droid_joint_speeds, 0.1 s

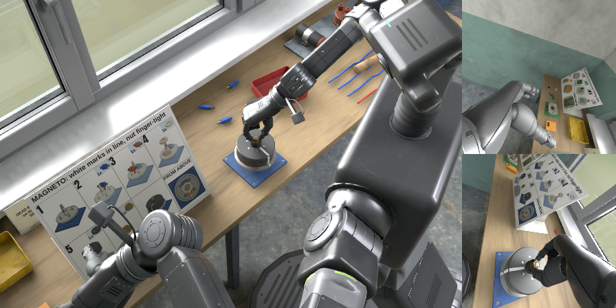R joints 65 61 -99 124 32 -42 48, 364 -166 125, 0 1 -100, 80 60 1, 5, tips 14 33 124, 16 62 125, 6 45 63, -10 43 56, -22 42 51. L joints 32 112 -20 135 -121 81 -22, 376 479 462, 76 -1 -65, 11 -98 14, 96, tips 15 12 123, 21 -106 124, 4 -106 125, -13 -107 122, -28 -104 102. Torso joints 332. Base. Camera -7 601 1237, 30 -50 -81, -87 -49 -2

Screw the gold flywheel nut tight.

[-0.39, -0.53, 0.29, 0.23, -0.76, -1.90, 2.10, 1.00, 0.000, 0.000, 0.000, 0.000, 0.000, 0.000, 0.000, 0.000, 0.000, 0.000, 0.000, 0.000, 0.000, 0.000, 0.000, 0.01, 0.01, 0.02, -0.01, 0.02, 0.00, -0.01, 0.00, 0.000, 0.000, 0.000, 0.000, 0.000, 0.000, 0.000, 0.000, 0.000, 0.000, 0.000, 0.000, 0.000, 0.000, 0.000, -0.006, 0.000, 0.000, 0.00]
